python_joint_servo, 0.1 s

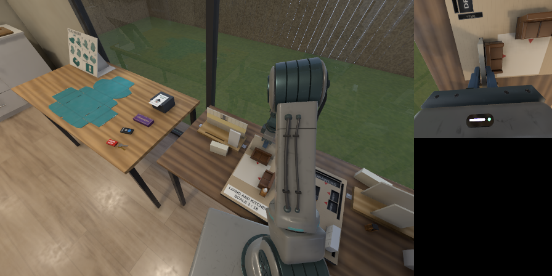R joints -22 42 -24 105 25 38 89, 562 37 106, 0 0 -100, -96 27 0, 13. Torso joints 551. Base. Camera -4 173 777, 60 19 -78, 30 -95 0
arm.servo_j([-0.387, 0.725, -0.413, 1.840, 0.440, 0.668, 1.556])
arm.gripper.move(0.013)
torso.move(0.551)
base.move(0.000, 0.000, 0.000)

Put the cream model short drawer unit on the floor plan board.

arm.servo_j([-0.401, 0.689, -0.434, 1.837, 0.421, 0.707, 1.570])
